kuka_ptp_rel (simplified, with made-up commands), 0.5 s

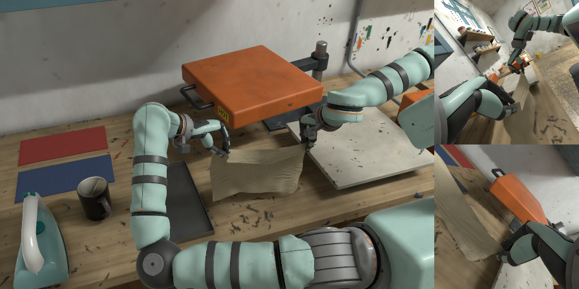R joints 136 31 -89 105 -123 95 -104, 438 87 193, 2 1 -100, 100 0 2, 0, tips 13 28 105, 19 39 104, 4 40 105. L joints 41 75 7 96 164 -108 6, 442 308 228, -12 -41 -90, -38 86 -34, 0, tips 13 -32 104, 18 -45 105, 3 -45 105. Torso joints 185. Camera -271 556 832, 75 -24 -61, -32 -95 -1

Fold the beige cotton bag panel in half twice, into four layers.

R: PTP_REL {A1 2.04, A2 1.14, A3 1.31, A4 0.23, A5 1.97, A6 1.55, A7 -1.61}
L: PTP_REL {A1 -0.89, A2 -0.20, A3 4.79, A4 2.30, A5 -0.37, A6 -0.94, A7 7.16}
L: GRIP(0.0)
